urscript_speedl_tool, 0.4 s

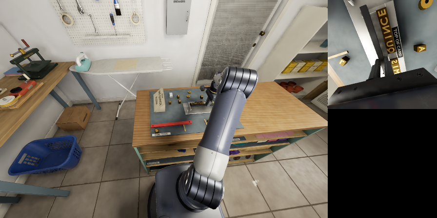R 332 598 576, -5 100 -1, -9 0 100, 13. Base. Head -6 49. Camera 655, 0 75 66, 100 0 0

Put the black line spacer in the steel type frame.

speedl(in_tool([-0.001, -0.002, 0.003, 0.00, 0.00, 0.00]), a=5)
rq_move(255)
set_base([0.000, 0.000, 0.000])
set_head([0.00, 0.00])
